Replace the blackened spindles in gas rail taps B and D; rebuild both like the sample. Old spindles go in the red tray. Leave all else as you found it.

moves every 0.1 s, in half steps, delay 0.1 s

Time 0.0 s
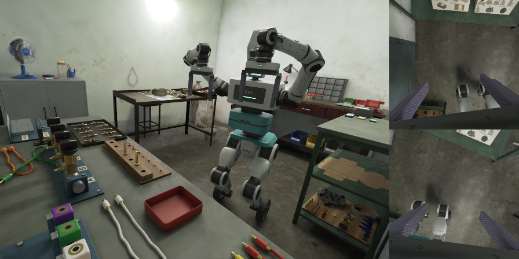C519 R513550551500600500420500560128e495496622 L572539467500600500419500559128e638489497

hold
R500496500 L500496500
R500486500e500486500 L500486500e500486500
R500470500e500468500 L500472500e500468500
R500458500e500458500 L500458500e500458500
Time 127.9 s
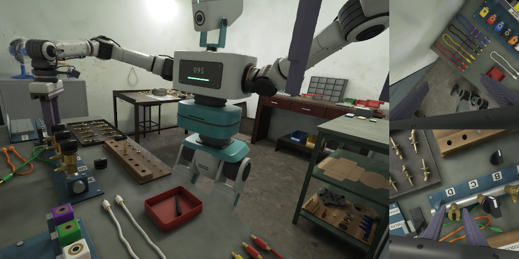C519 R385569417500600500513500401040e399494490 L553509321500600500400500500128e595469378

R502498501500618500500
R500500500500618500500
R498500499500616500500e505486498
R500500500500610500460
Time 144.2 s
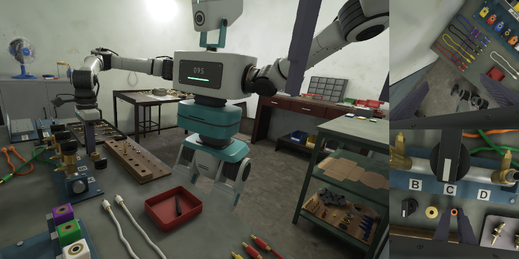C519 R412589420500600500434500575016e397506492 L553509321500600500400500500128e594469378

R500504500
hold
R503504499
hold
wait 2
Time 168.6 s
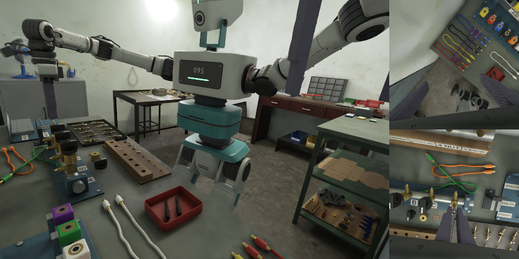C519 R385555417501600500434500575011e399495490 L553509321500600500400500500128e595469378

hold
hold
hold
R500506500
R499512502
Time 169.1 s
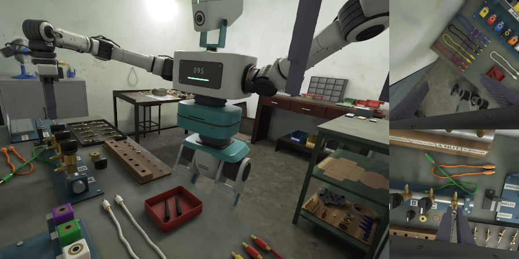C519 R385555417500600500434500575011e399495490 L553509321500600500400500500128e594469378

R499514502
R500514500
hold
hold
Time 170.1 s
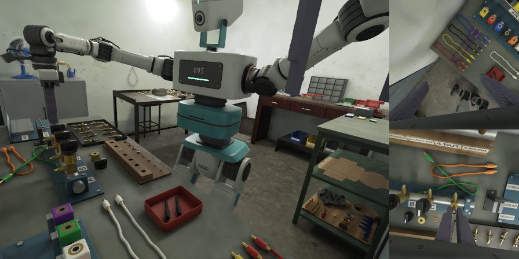C519 R385560417500600500434500575011e398497490 L553509321500600500400500500128e594469378

R498538499
R500526500
R500512500
R502504501
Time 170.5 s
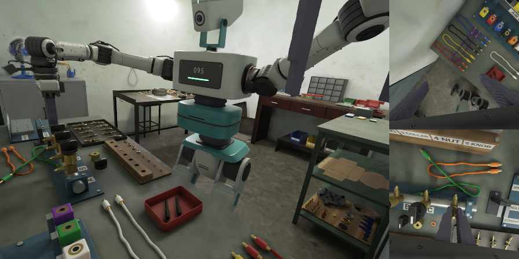C519 R384567417500600500434500575011e398500490 L553509321500600500400500500128e594469378

hold
R502500501
R503500503
R502500501
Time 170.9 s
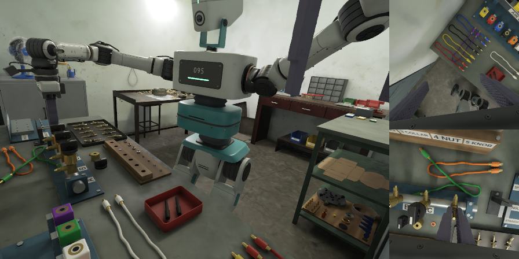C519 R385568417500600500434500575011e398500491 L553509321500600500400500500128e594469378

R500502500
hold
hold
R500502500500500500519
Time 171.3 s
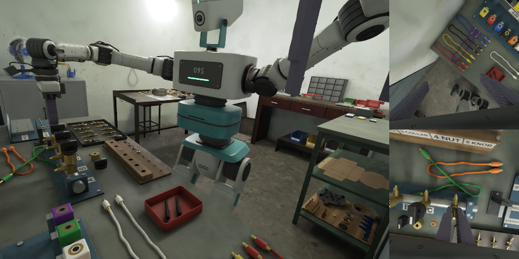C519 R385568417500600500434500575011e398500491 L553509321500600500400500500128e594469378

hold
R500500500
hold
hold
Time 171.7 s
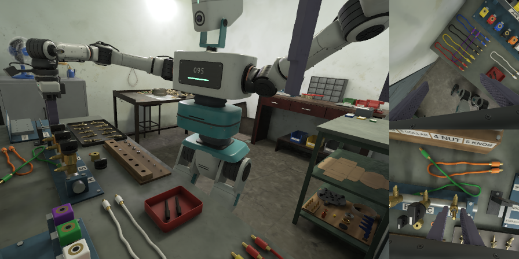C519 R385568417500600500434500575030e398501491 L553509321500600500400500500128e594469378

hold
R500486500
R502474501
R512468507
R529472515
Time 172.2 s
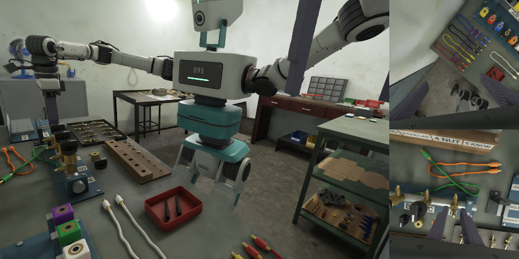C519 R385565417500600500434500575030e398499491 L553509321500600500400500500128e594469378

R554490522e497486526
R575512521
R582532513
R580548504
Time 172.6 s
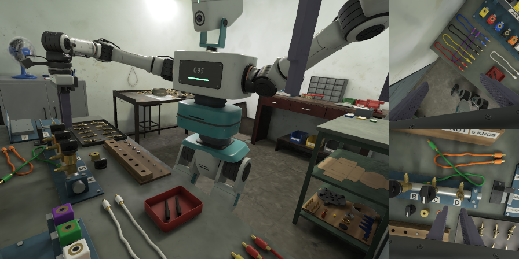C519 R396563421500600500434500575030e397497496 L553509321500600500400500500128e594469378

R567560497
R551564493
R529554496
R511536498
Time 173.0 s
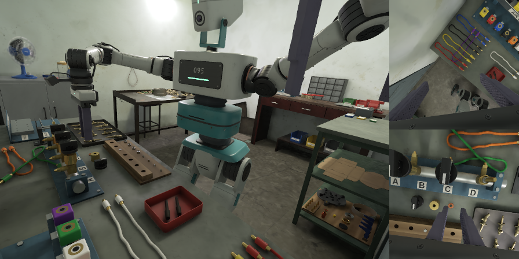C519 R411575421500600500434500575030e397501494 L553509321500600500400500500128e594469378

R503518499
hold
hold
hold
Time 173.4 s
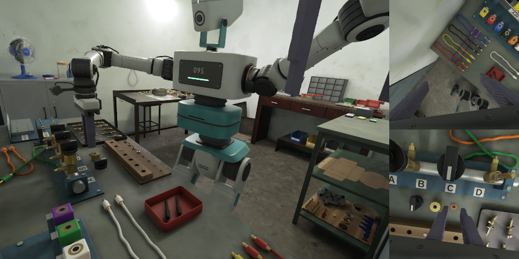C519 R412580420500600500434500575030e397503493 L553509321500600500400500500128e594469378

R498510499
R500522500
R500534500
R500538500
R500530500
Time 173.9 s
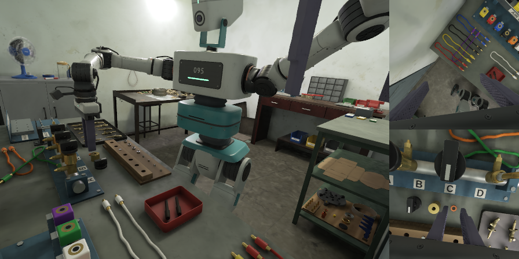C519 R412585420500600500434500575030e397505493 L553509321500600500400500500128e594469378

R500520500500500500470e501498498
R500510500e501496498
hold
R500502500
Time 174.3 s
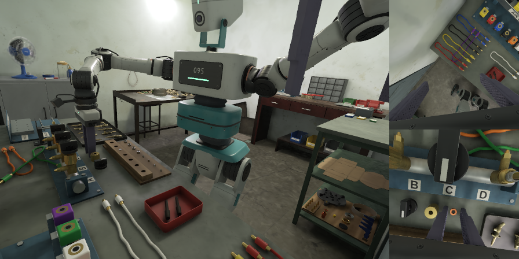C519 R412589420500600500434500575030e397506492 L553509321500600500400500500128e594469378

hold
hold
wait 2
R500486500
R500468500
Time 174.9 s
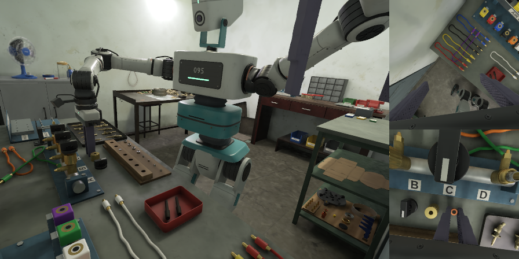C519 R412589420500600500434500575015e397506492 L553509321500600500400500500128e595469378

R496440500
R489416502
R475404504
R460402504
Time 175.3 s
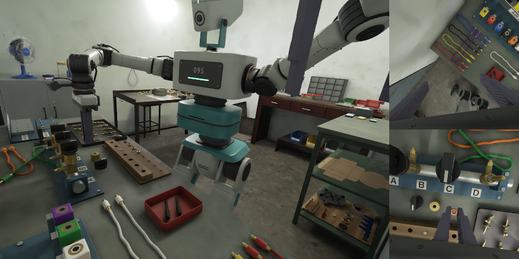C519 R410574420500600500434500575015e397502494 L553509321500600500400500500128e595469378

R444412503
R429424497
R415448488e507478486
R413474481
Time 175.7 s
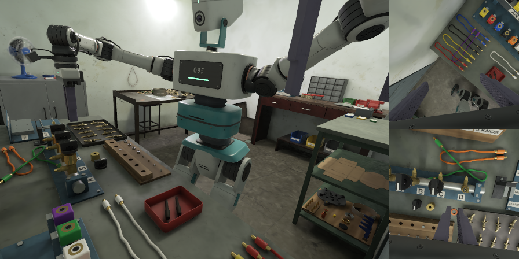C519 R397556420501600500434501575015e397496496 L553509321500600500400500500128e594469378

R435498480
R463516484
R484516490
hold
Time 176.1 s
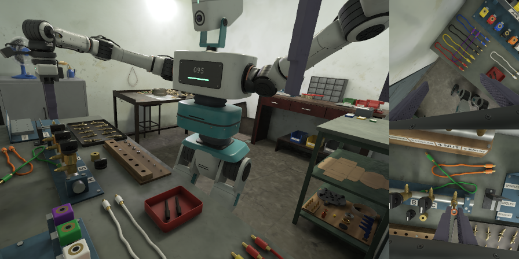C519 R385556417501600500434500575015e399495490 L553509321500600500400500500128e595469378

hold
hold
R500506500
R503512499
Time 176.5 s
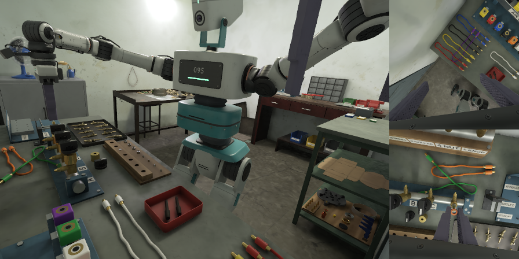C519 R384556417500600500434500575015e399495490 L553509321500600500400500500128e595469378

R502516501
R500514500
hold
hold
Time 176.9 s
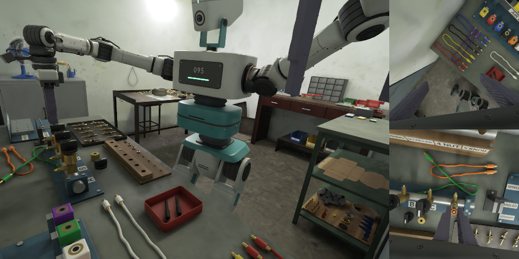C519 R385559417500600500434500575015e398496490 L553509321500600500400500500128e595469378

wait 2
R500520500
R500538500
R499534502
R499516502500500500525
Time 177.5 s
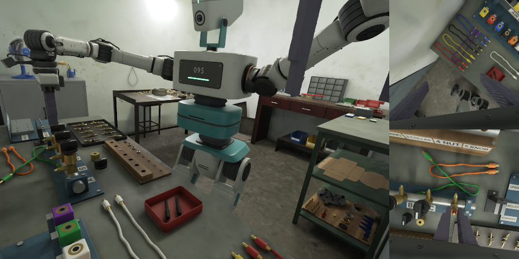C519 R385563416500600500434500575015e398498490 L553509321500600500400500500128e595469378

R500506500
hold
R498502499
hold
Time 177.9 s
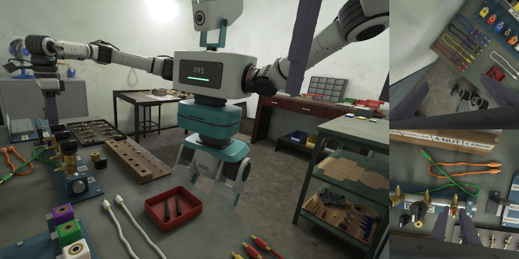C519 R385566417500600500434500575036e398499490 L553509321500600500400500500128e595469378

hold
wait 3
R500484500
R504468501
R523466506
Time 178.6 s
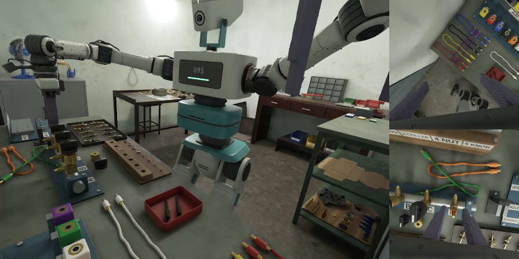C519 R384565417500600500434500575040e398499490 L553509321500600500400500500128e595469378

R548476514
R574496506
R593516496e502494501
R600534484500500500500
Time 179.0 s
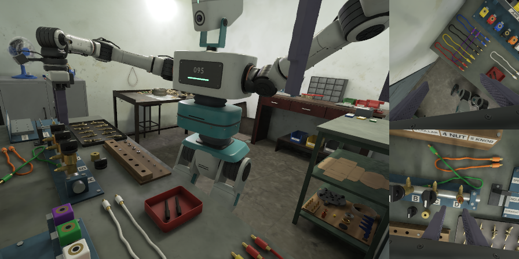C519 R394560418500600500434500575040e398497493 L553509322500600500400500500128e595469378

R594546475
R582560473
R568564472
R541556481
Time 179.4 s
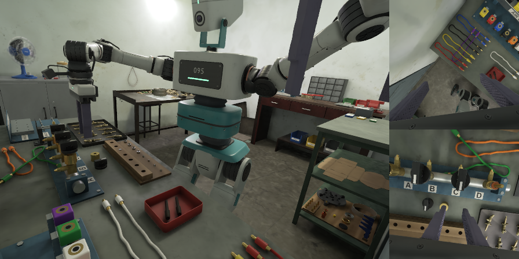C519 R415570413499600500434499575040e399498487 L553509321500600500400500500128e594469378

R518542492
R505522498
hold
hold
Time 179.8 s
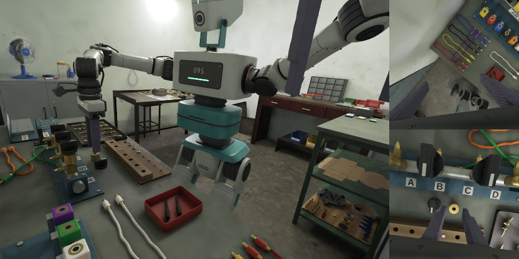C519 R421579411500600500434500575040e400502482 L553509321500600500400500500128e594469378

R497510501
R497522501
R499534502
R500538500
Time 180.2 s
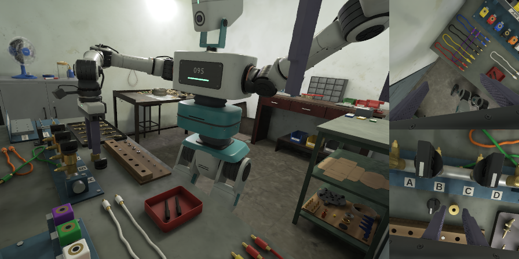C519 R420581411500600500434500575040e400503482 L553509321500600500400500500128e594469378

R500530500
R500518500500500500460
R500508500
R500504500
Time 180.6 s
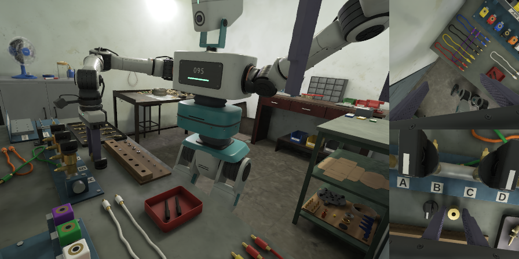C519 R420588411500600500434500575040e400506482 L553509321500600500400500500128e594469378

hold
hold
hold
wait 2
R500488500e500490500
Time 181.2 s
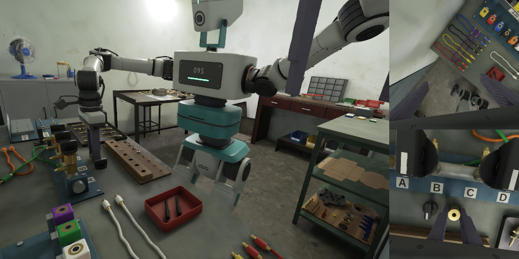C519 R420588411500600500434500575027e400507482 L553509321500600500400500500128e594469378

R500472500e500478504
R495446502500496500500
R487426506500490500500
R475412510500482500500
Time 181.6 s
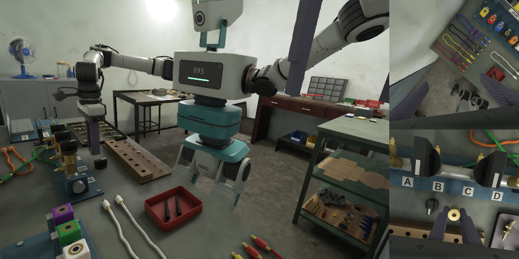C519 R420580411500600500432500574027e400503483 L553509321500600500400500500128e594470378

R462412516500474500500
R446420520500470500500
R434430523500470500500
R424442521502470501500
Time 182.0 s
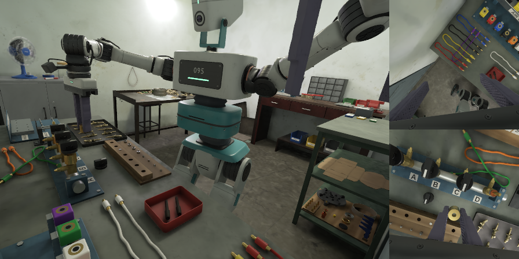C519 R410562415500600499419500559027e399497489 L553509321500600500400500500128e594469378

R415454518502470501500
R410472507500470500500
R413488498499474502500
R439506492501482503500
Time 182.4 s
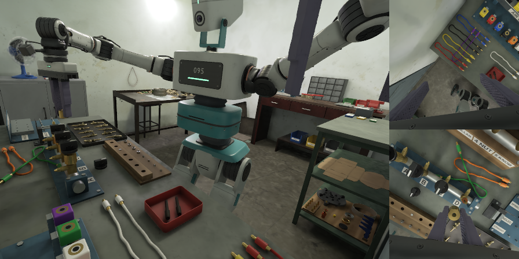C519 R391553418501600500408501539027e398495493 L553509321500600500400500500128e594469378

R469516491e503500486
R488514493
hold
hold
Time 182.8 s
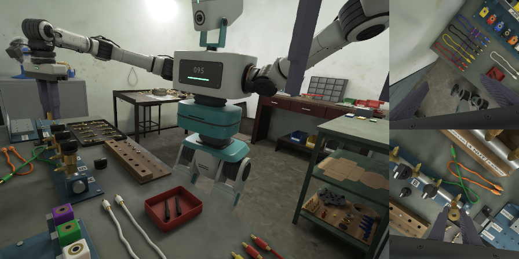C519 R384555417500600500406500534027e399495490 L553509321500600500400500500128e595469378

hold
R502506501
R502512501
R500514500
R500512500
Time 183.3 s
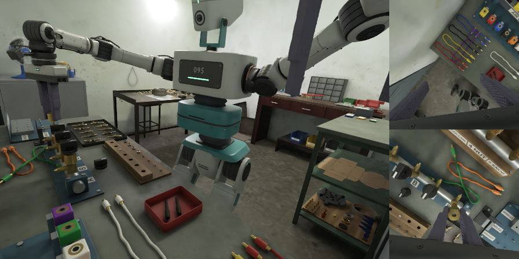C519 R385556417500600500406500534027e399496490 L553509321500600500400500500128e595469378

R500508500
hold
hold
hold
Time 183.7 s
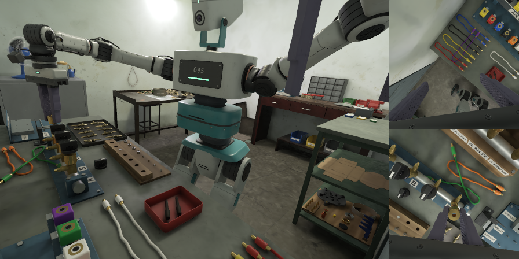C519 R385558417500600500406500534027e398497490 L553509321500600500400500500128e595469378

R500512500
R500526500
R500538500
R500542500
R500534500
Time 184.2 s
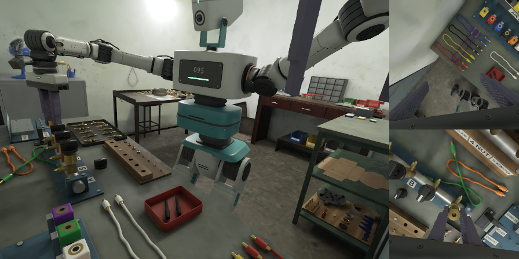C519 R385563417500600500406500534027e398499490 L553509321500600500400500500128e595469378

R500520500
hold
hold
hold
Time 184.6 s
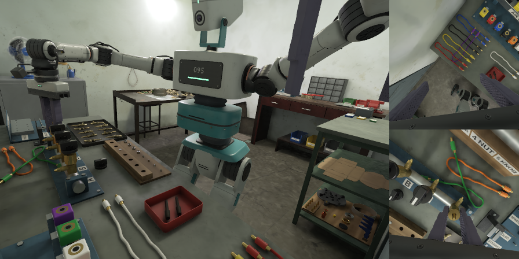C519 R385568417500600500406500534027e398501490 L553509321500600500400500500128e595469378

R500502500500548500500
R500502500500598500500
R500502500500614500500e502490501
R500502500500616500500
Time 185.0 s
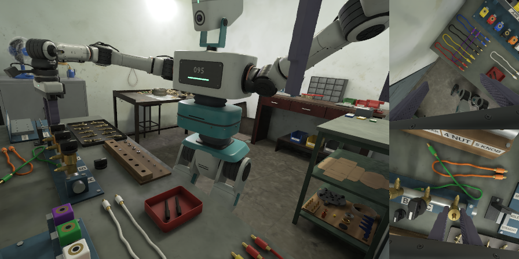C519 R385568417500600500432500573027e398501490 L553509321500600500400500500128e595469378

R500504500500616500500
R500504500499616502500
R500504500499618502500
R500504500500618500500
